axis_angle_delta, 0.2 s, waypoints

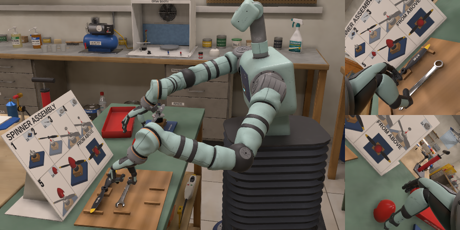R 578 124 77, 0 0 -100, 98 -18 0, 80, tips 13 -7 104, 18 86 105, 4 86 105. L 585 480 47, 0 0 -100, -99 12 0, 14, tips 14 -21 90, 14 -59 91, 6 -36 62. Base. Camera 416 1499 683, 1 -93 -36, -100 -1 -1

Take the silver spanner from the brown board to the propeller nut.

right position: 0.0 0.1 0.9; rotation: -0.52 0.84 -0.14 0.2; gripper: 8.1; thumb: 0.0 0.0 0.0; index: 0.0 0.0 0.0; middle: 0.0 0.0 0.0
left position: 0.0 0.0 0.0; gripper: 1.4; thumb: 0.0 0.0 0.0; index: 0.0 0.0 0.0; middle: 0.0 0.0 0.0
base: 0.0 0.0 0.0
